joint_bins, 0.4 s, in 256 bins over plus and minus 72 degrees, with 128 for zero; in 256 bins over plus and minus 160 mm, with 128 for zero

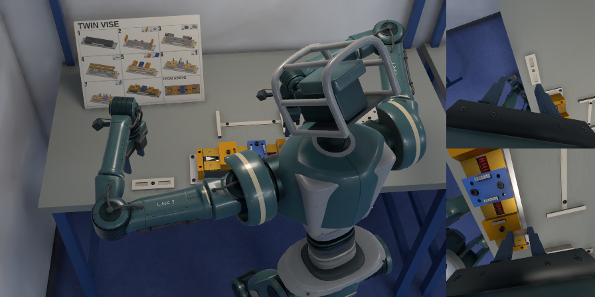R joints 106 29 -103 122 -80 79 21, 338 -68 121, 0 -1 -100, 94 -35 0, 29. L joints 100 85 -87 113 -84 101 -111, 363 414 176, 0 0 -100, 66 -75 1, 61. Torso joints 398. Base. Camera -687 597 1409, 60 -26 -75, -41 -91 -1

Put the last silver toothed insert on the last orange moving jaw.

125 93 133 99 132 129 134 45 128 128 128 128 128 128 128 141 128 128 128 128
